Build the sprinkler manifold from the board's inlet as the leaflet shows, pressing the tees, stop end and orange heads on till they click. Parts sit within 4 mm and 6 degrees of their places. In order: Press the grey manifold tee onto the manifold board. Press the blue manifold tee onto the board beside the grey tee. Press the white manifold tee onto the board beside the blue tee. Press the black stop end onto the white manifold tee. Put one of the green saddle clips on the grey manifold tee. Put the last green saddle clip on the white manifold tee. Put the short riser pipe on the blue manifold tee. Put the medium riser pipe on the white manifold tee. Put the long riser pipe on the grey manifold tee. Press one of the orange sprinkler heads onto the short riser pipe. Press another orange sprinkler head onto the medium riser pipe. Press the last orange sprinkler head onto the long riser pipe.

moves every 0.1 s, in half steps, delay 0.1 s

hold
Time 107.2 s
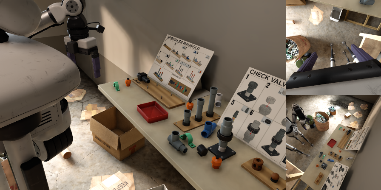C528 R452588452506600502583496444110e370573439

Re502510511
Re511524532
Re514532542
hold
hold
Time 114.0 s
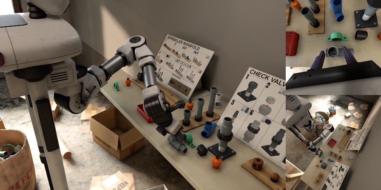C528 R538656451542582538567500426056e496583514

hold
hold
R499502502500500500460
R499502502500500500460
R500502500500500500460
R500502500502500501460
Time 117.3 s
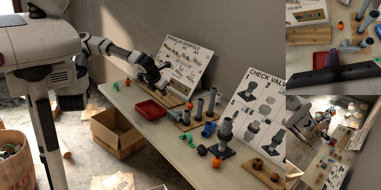C528 R529638510543582538567500426000e431586539

R502502501497502503540
R506504500492504505540
R513508500488506510540
R517512500482508513540
R520514499478510518526
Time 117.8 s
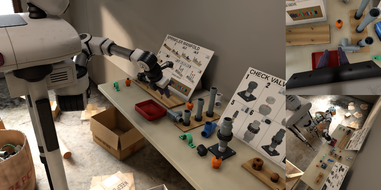C528 R532640510537589527563497422052e432588540

R522516500474510522500
R523516500472512524500
R525516501470512523500
R525516501472512524500
R523516500472512524500
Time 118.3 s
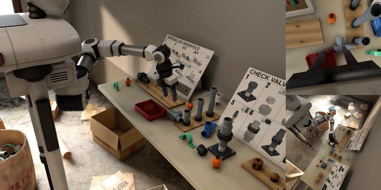C528 R538644510520598502556490418056e442594541

R523514500472512524500
R523512500472512524500
R523512500474512524500
R523512502474512524500
R521512501474512524500
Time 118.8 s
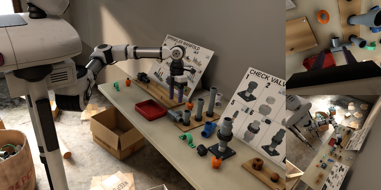C528 R544647510497597476550481416056e458601540

R521512501476512525500
R521512501476512525500
R520514499476512525500e570504473
R516518497479510522500e557490472
R512518496483508517500e548492475
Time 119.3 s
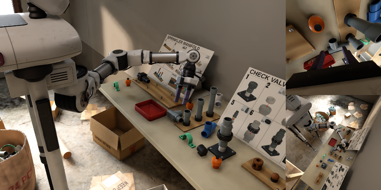C528 R550651510473586457546472416056e475604534

R504520495489506511500e532496484
R500518494496504505500e514494492
R500512496499500502500
hold
R500502500500500500500
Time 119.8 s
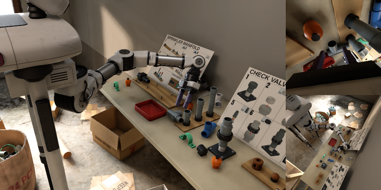C528 R550654509467582453545470416056e480603532

hold
hold
R492514493500502500500
R487528484
R487534484500502500500
R490530488498502499500
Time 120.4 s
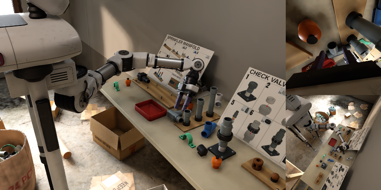C528 R548660506466582453544470415056e478605533

R491522490
R495514492
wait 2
R500502500500500500460
R500502500500500500460
R500502500500500500460
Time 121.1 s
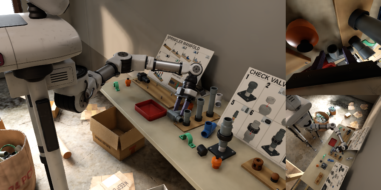C528 R547662505466581453544470415056e477607534

hold
R500500500500500500460
R500498500500500500468
hold
hold
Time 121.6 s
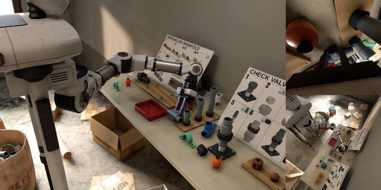C528 R547662505466581453544470415032e477607534

hold
R499474508503500497500
R499450521505500491500
R499444542511498481500
R499454559516498474500
R498466568519496471500
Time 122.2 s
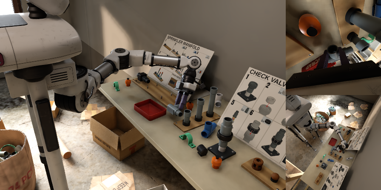C528 R547652513477589460541471413031e470599536

R497476570520496469500
R497482570520496469500
R497486570520496469500
R495486569520496469500
R492486567520498469500
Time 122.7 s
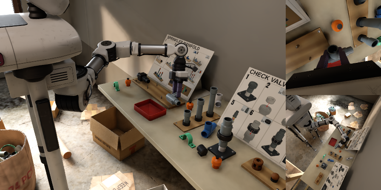C528 R546647532505597477537477410031e453594540

R491488565521498467500
R489488564521496467500
R485490563520496469500
R484490560520496469500
R480492559520496469500
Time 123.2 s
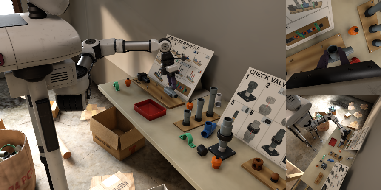C528 R543644547531595495534484407031e433594541

R476494557520496469500
R473496554518498468500
R470496553519498467500
R466498551519496467500
R462500550518496468500
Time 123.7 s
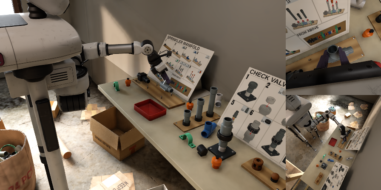C528 R535643563559579514533492406031e411602539

R457504546518496468500
R454506543518496468500
R452508542518498468500
R452510542518498470500
R458516538516496474500
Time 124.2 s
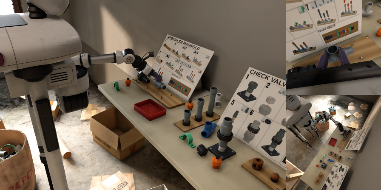C528 R524644574577558527534498406031e391619531

R465520530511498481500
R477520521507500488500
R486516514
R496510505
R499502502500498500500
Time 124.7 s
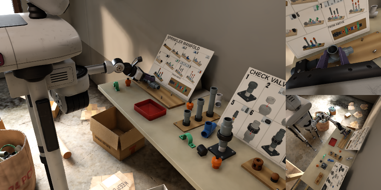C528 R517648580583545532535501406031e385628526

hold
hold
R500500500
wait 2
R496506511499502497500
R493512523
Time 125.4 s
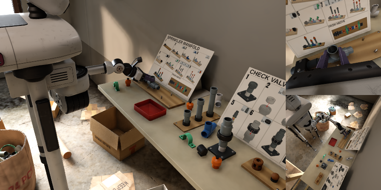C528 R517648581583545532536501407031e385628526

R491510524499500497500
R491502518
R489500519
R485500522
R485500524
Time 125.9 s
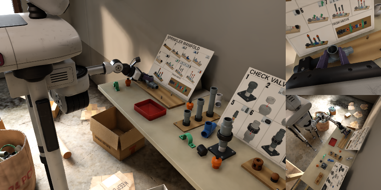C528 R515650586584544531535499406031e385629526

R485502522
R486502520
R486502520
R488502521
R489502517
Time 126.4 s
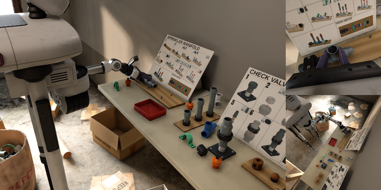C528 R513650589585544530534498406032e386630525

R495502509
R498502499
R501502496
R502500494
hold
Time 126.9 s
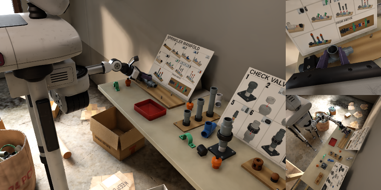C528 R513650589584544531535499406032e385629526

hold
R500502496500498500515
hold
hold
R501500496
R498496499
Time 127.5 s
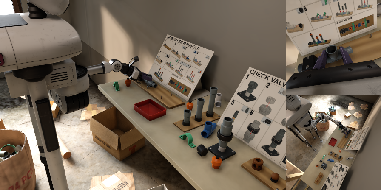C528 R513650588584544531535499406047e385629526

R484484492
R471468481500500500510
R478454457499496504500
R497450435497494507500
R520454420497492507500
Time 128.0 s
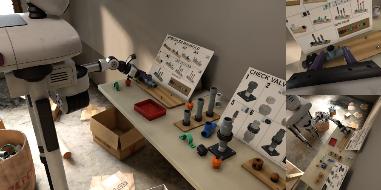C528 R509641579582547533538499407057e379622522

R534462415495490509500
R546468411495488509500
R548470411495488509500
R549474409495488509500
R550480408494488511500e566464542
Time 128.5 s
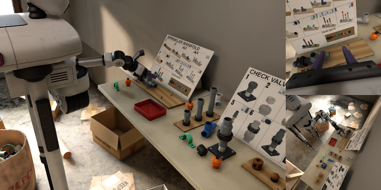C528 R519634558575554538546499411057e387613529

R552484408492488510500e580456543
R552486408493488508500e590450540
R550490406495490509500e602452536
R551492404494490511500
R550496406492488510500
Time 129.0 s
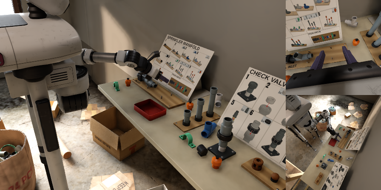C528 R533630533566562542555498417057e413601539

R550502406495488509500
R551506404495488509500
R551508404492488510500
R550512406492490510500e637466481
R550516406493490508500
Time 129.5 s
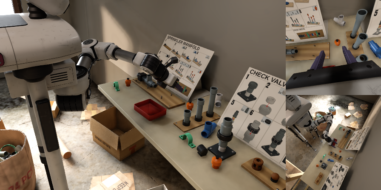C528 R546631508555571544564498424057e449591540

R550520406493488508500
R550524406493488508500
R549526405493490508500
R548530407493490508500
R546534411493490508500
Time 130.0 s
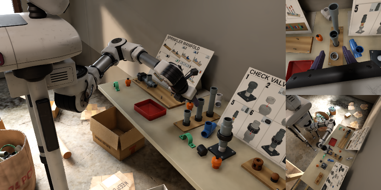C528 R560637483545577545572498431057e483590527

R545536419493490508500
R539538436495492507500
R534538455497494503500
R524530477497498501500
R514520492
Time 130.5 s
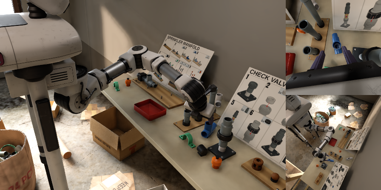C528 R570647465537582544578499437057e500595515

R504510500
hold
hold
R500500500
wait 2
R507520509500498500500
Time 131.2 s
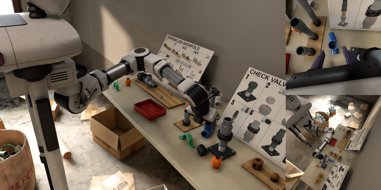C528 R572649465537582544577499436057e500596515

R515542516499498502500
R518550520
R517544517
R512534513
R509524510
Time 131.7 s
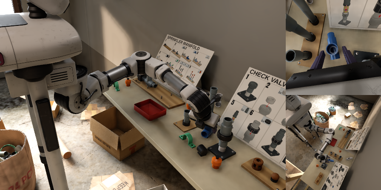C528 R575659469536582544578499437057e501601516

R504510506
hold
R500500500
R500500500500500500460
R500500500500500500460
R500500500500500500460
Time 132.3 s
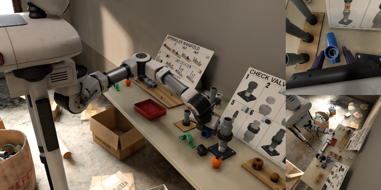C528 R576661470536582544578499437057e501602516

hold
R500500500500500500460
R500500500500500500467
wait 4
R500472500
R500440500
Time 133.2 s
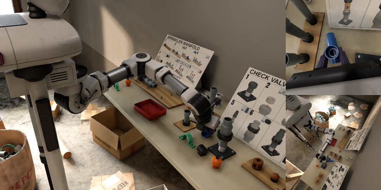C528 R576659470536582544578499437032e500601516

R499418502
R499412504
R496408509500504500500
R493408519500510500500
R487410534500516500500
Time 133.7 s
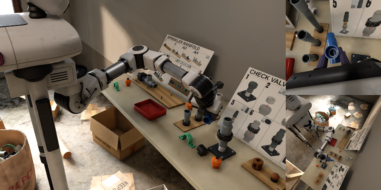C528 R575636472538582542576499434032e496590517

R481416544500522500500
R476428557500530500500
R471444566500536500500
R469458572500538500500
R469468572500538500500
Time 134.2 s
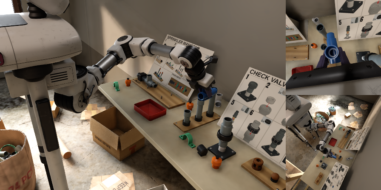C528 R568618488548582530554499416032e475586530

R470478570498538499500e414538547
R468484567498538499500e419546540
R468490567500538500500
R469496565500538500500
R469502565500538500500
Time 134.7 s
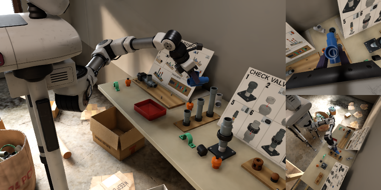C528 R561614504556582514525499403032e453597541

R467508565500538500500
R468512563500538500500
R469516561500538500500
R469522561500538500500
R467528560500538500500
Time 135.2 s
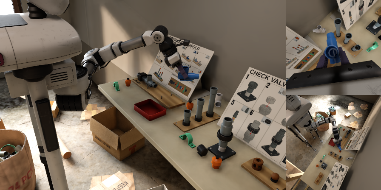C528 R552617521557582494490499400032e438610543

R467532560500538500500
R467536558500538500500
R467540558500538500500
R467544558500538500500
R467548558500538500500
